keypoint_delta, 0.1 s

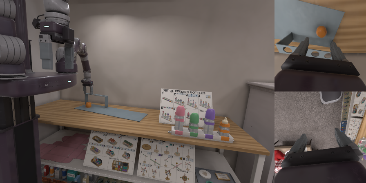R -253 14 491, 0 100 0, 16 0 99, 94. L -479 298 1474, 3 100 6, -93 0 38, 72. Base. Camera 455, 1 17 98, 100 -5 0

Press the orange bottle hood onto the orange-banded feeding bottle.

R502500500499501500499501500 L502500500498500500498500500 B489500500
